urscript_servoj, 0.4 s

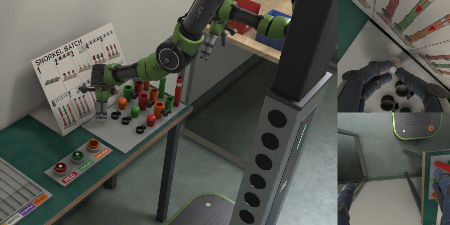R joints -7 -19 112 -40 -97 -87, 334 -260 972, 0 0 -100, 0 100 0, 126, tips 0 -75 146, 12 74 147, -12 74 147. L joints 6 13 46 49 -48 90, 520 207 796, 0 0 -100, 60 -80 1, 5, tips 0 11 144, 12 -12 146, -12 -10 146. Torso joints 840. Base. Camera -468 1309 1984, 42 -67 -62, -80 -60 10
servoj([-0.1200, -0.3391, 1.9627, -0.6935, -1.6892, -1.5129]) # right
rq_move(0) # right
set_thumb([0.000, -0.075, 0.146]) # right
set_index([0.012, 0.074, 0.147]) # right
set_middle([-0.012, 0.074, 0.147]) # right
servoj([0.1114, 0.2314, 0.8068, 0.8507, -0.8387, 1.5709]) # left
rq_move(245) # left
set_thumb([0.000, 0.011, 0.144]) # left
set_index([0.012, -0.012, 0.146]) # left
set_middle([-0.012, -0.010, 0.146]) # left
set_torso([0.840])
set_base([0.000, 0.000, 0.0000])

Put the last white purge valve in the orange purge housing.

servoj([-0.1206, -0.3401, 1.9639, -0.6937, -1.6895, -1.5122]) # right
servoj([0.1790, 0.1444, 1.0102, 0.7751, -0.9981, 1.5802]) # left
rq_move(254) # left
set_thumb([0.000, 0.008, 0.144]) # left
set_index([0.012, -0.008, 0.145]) # left
set_middle([-0.012, -0.007, 0.145]) # left
set_base([0.000, 0.000, -0.0001])
